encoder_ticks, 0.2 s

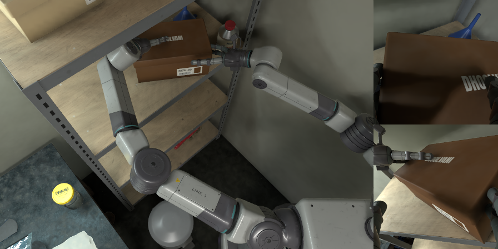R joints 91 -22 -68 51 66 -36 119, 665 406 1181, 36 86 -37, 77 -50 -41, 126, tips 0 -75 145, 12 75 146, -12 74 146. L joints -50 112 51 53 -39 46 -120, 741 626 1166, 78 -18 -59, -4 -97 24, 126, tips 0 75 146, 12 -73 147, -12 -74 147. Torso joints 239. Camera -31 483 2018, 44 -2 -90, 1 -100 2
3089,1796,1276,2627,2798,1637,3407,126,0,-75,145,12,75,146,-12,74,146,1476,3325,2623,2649,1602,2577,684,126,0,75,146,12,-73,147,-12,-74,147,239

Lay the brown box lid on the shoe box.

3083,1795,1272,2632,2804,1643,3380,117,0,-75,145,12,66,149,-12,69,149,1464,3306,2635,2674,1619,2552,664,116,0,75,146,12,-68,149,-12,-64,150,239
